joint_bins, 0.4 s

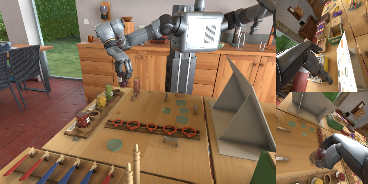R joints -34 57 52 114 96 -85 -38, 346 -546 185, 0 0 -100, 85 52 0, 44, tips 17 14 123, 26 75 124, 6 75 125, -13 42 57. L joints 102 41 -63 79 -108 89 -121, 589 -45 384, 0 0 -100, -100 0 0, 96, tips 17 13 122, 29 -106 123, 6 -107 125, -18 -107 121. Torso joints 660. Base. Camera 1136 -673 458, -88 22 -41, 25 97 0

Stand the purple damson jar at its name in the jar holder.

101 99 176 136 154 89 92 79 129 128 128 128 128 128 128 128 128 128 129 127 128 128 128 128 128 128 128 255 128 128 128 128 128 128 128 128 128 128 128 128 128 128 128 128
